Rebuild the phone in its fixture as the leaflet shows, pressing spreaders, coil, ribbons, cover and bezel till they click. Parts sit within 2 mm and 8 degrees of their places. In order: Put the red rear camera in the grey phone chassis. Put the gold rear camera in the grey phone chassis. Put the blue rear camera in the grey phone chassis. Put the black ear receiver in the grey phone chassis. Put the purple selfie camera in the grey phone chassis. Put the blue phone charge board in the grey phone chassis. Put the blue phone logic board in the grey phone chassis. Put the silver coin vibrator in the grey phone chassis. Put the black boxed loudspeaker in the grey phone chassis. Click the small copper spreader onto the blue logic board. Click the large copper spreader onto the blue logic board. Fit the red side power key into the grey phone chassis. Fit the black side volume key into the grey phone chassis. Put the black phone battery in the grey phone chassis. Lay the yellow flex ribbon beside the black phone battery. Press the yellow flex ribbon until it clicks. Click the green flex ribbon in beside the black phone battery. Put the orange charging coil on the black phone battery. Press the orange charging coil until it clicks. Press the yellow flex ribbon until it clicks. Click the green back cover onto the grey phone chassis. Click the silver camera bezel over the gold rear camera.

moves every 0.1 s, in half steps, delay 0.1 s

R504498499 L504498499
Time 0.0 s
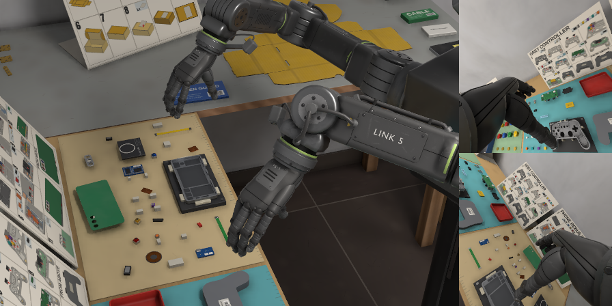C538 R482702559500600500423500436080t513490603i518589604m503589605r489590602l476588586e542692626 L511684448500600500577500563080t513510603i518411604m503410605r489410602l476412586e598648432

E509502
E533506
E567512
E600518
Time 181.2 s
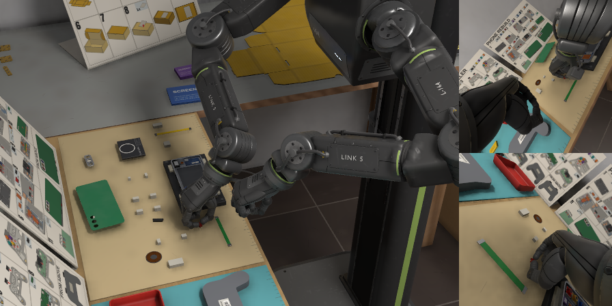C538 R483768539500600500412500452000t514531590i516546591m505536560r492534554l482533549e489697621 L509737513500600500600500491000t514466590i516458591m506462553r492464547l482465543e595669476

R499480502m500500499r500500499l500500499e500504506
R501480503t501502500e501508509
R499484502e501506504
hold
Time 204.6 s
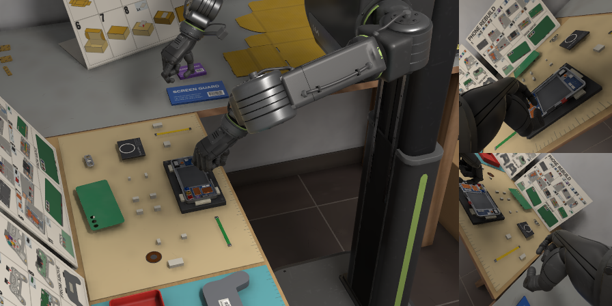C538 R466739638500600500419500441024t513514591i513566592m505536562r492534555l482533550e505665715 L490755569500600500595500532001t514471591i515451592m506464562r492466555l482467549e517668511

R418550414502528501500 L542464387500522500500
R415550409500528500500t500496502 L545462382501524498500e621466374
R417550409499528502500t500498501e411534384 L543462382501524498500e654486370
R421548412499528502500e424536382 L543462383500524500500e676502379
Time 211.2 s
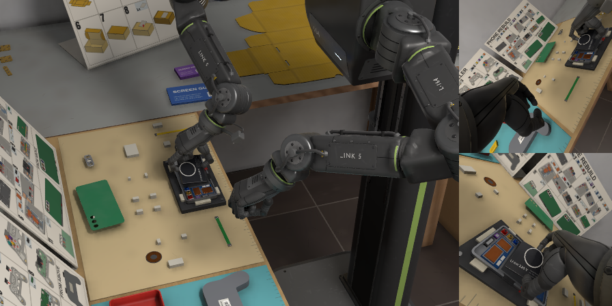C538 R477759576496600508404499472034t514507595i513571595m505538553r491536547l482535543e476678641 L509737512500600500600500492001t514471591i515451592m506464562r492466555l482467549e593665476

R501508503
hold
hold
hold
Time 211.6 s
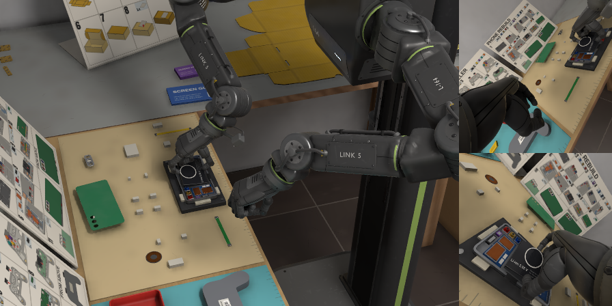C538 R477760576497600508404499472034t514507595i513571595m505538553r491536547l482535543e476679641 L509737512500600500600500492001t514471591i515451592m506464562r492466555l482467549e594665476

Rt500505499i500496500
hold
R501502504497502497500
R500506508490502491500
R497508510487502488500
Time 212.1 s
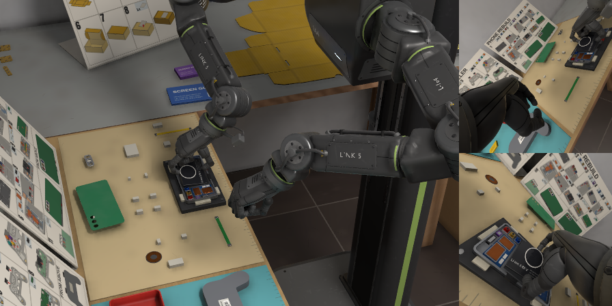C538 R477760576497600507404499472034t514507595i513571596m505538553r491536547l482535543e476679642 L509737512500600500600500492001t514471591i515451592m506464562r492466555l482467549e594665476

R498508508
R501506504494500494500
R506504500497500497500
R509502499495500496500
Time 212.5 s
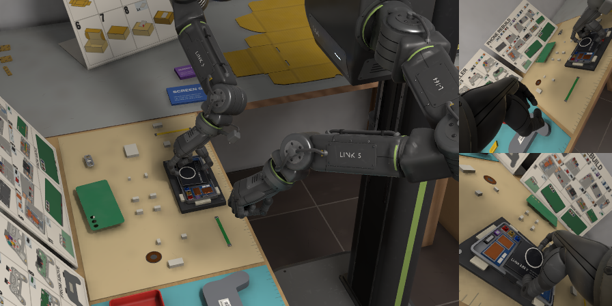C538 R477762577503600502404503473034t514507595i513571596m505538553r491536547l482535543e475680645 L509737512500600500600500492001t514471591i515451592m506464562r492466555l482467549e594665476

R506504500494500494500
R503504503492502491500
R501504504492502491500
R501504504494500494500
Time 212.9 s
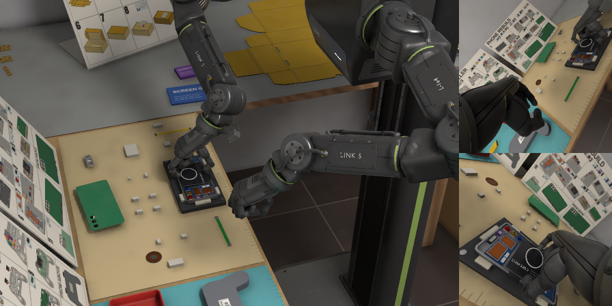C538 R478762576506600498404505473034t513507595i513571595m505538553r491536547l482535543e475681647 L509737512500600500600500492001t514471591i515451592m506464562r492466555l482467549e593665476

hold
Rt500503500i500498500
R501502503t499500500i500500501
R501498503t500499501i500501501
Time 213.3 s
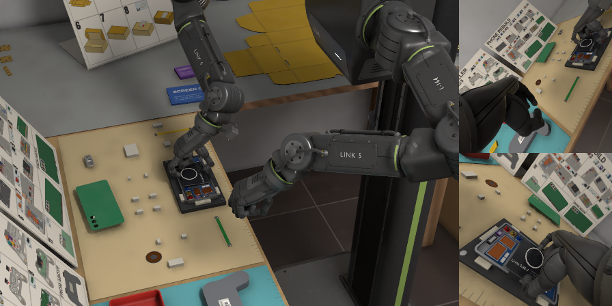C538 R478762576508600496404506473034t513507595i513571595m505538553r491536547l482535543e475681648 L509737512500600500600500492001t514471591i515451592m506464562r492466555l482467549e593665476

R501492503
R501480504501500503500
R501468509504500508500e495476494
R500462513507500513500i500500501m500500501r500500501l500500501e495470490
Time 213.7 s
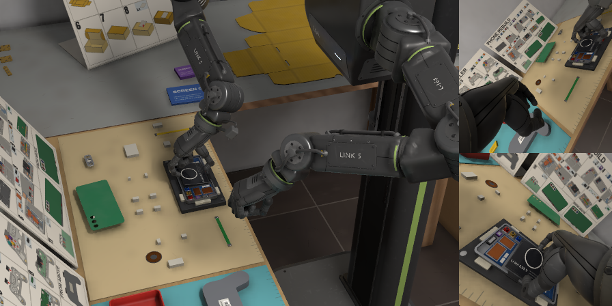C538 R478760577507600496404506473036t513506596i513572596m505538553r491536547l482535543e475679649 L509737512500600500600500492001t514471591i515451592m506464562r492466555l482467549e594665476

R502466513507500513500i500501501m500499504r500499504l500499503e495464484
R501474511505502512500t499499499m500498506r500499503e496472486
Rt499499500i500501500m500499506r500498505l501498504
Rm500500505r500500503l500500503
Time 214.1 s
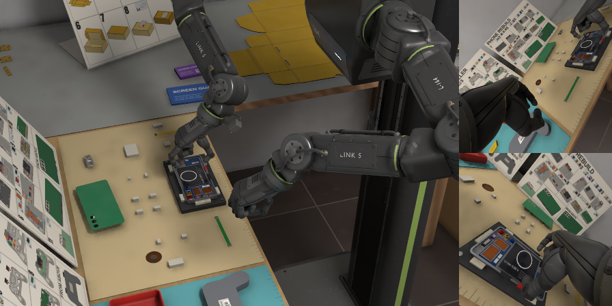C538 R478755578500600499404500473036t513506595i513572597m505537558r491535550l482534546e474675647 L509737512500600500600500492001t514471591i515451592m506464562r492466555l482467549e593665476

Rt500499500r500501503
Ri500501500m500500502r500500502l500500501
Rl500500501
R501500504t500502497i500498497m500500501r500499502l501499502
R497500516500498500500t500505495i500496494
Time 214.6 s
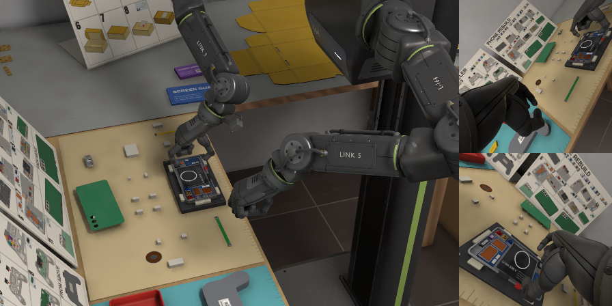C538 R478755578499600500404499474037t513505595i513574597m505537562r491534554l482534549e474674646 L509737512500600500600500492001t514471591i515451592m506464562r492466555l482467549e593665476

R492502533500496500500i500496495
R484502558500492500500t500505498i500496498
R476504583500490500500t500505499i500495500e499482584
R470504604500486500500t501505499i501495500e504472602
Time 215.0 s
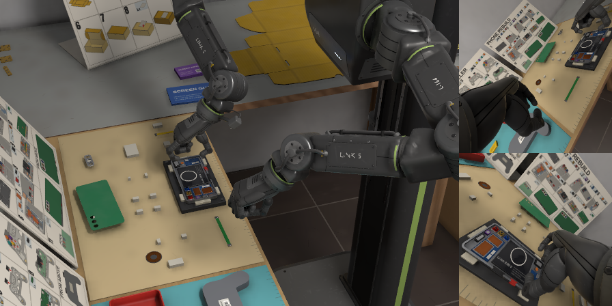C538 R476755584499600500404499471028t513511591i513568591m505537562r491534556l482533550e474673655 L509737512500600500600500492001t514471591i515451592m506464562r492466555l482467549e593665476

R467504618500484500500t501505500i501495500e515478626
R467504626501484498500i501495500e534500651
R468506628501484498500i500495500e555518666
R466508628500484500500t500501500i500495500e569518662
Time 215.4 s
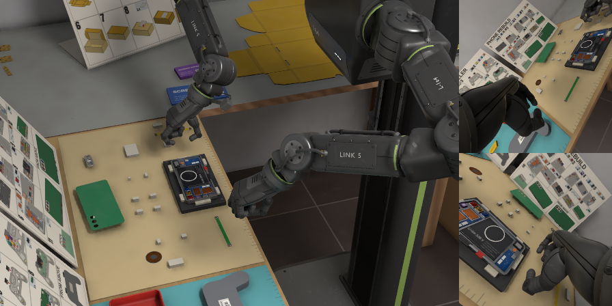C538 R470756603500600500407500463020t514516591i514561591m505537562r491534556l482533550e478672678 L509737512500600500600500492001t514471591i515451592m506464562r492466555l482467549e593665476

R468510622499486502500t500502500i500495500e575516641
R474524597499488502500t500503500i500495500e561516599
R484538566t501504500i501495500
R491546535502496501500t501504500i501495500
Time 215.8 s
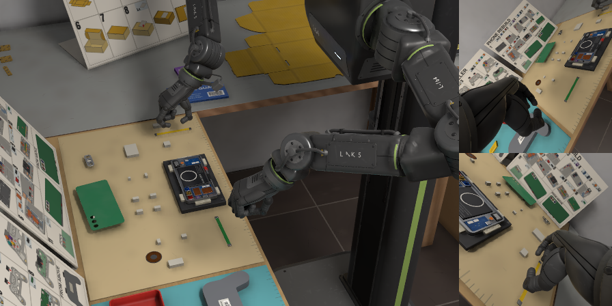C538 R465759621500600499411499455014t514519591i514555592m505537562r491534556l482533550e488675697 L509737513500600500600500492001t514471591i515451592m506464562r492466555l482467549e594665476

R495544515t501504500i501495500
R499532504t500504500i500495500
R502520501t500504500i500495500
R502512501t500504500i500495500
